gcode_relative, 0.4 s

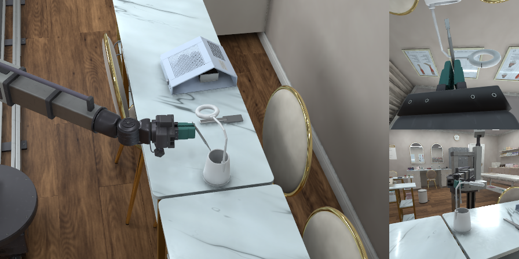R 749 -439 200, 99 -14 1, 14 99 -9, 6. Camera 441 -1670 1429, 18 70 -69, 98 -20 5

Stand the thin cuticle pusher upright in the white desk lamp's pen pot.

G91 G1 X9.3 Y-7.0 Z-2.4 A3.7 B0.2 C-1.7 S1.4
